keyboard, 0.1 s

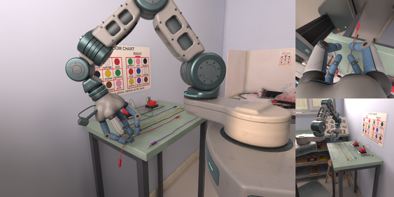R -70 234 501, 50 86 5, -12 1 99, 32, tips 0 -26 158, 29 0 158, 0 26 157, -25 0 158. Base. Camera 1120, -1 22 98, 100 4 0

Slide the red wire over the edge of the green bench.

> a8 f1 s7 i3 j1 x11 thumb 0 4 -1 index -4 0 -2 middle 0 -3 -1 ring 3 0 -1
